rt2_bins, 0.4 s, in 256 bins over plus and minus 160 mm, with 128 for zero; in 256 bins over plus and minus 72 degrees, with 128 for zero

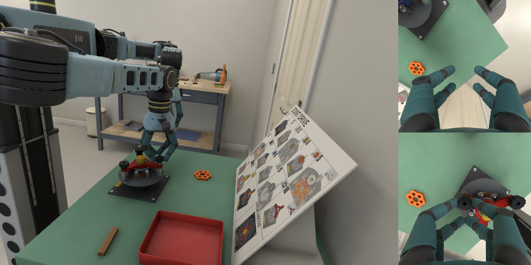R 411 -18 103, 0 0 -100, -81 -59 0, 20, tips 19 -18 131, 19 18 131, -19 7 127, -19 -7 127. L 366 178 141, 0 0 -100, -75 66 0, 33, tips 19 24 131, 19 -24 131, -19 -24 131, -19 24 131. Base. Camera 647 -584 403, -20 92 -34, 97 24 9

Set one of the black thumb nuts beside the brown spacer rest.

0 128 128 136 128 128 128 243 128 128 128 128 128 128 128 128 128 128 128 128 128 128 128 128 128 128 181 128 128 128 128 128 128 128 128 128 128 128 128 128 128 128
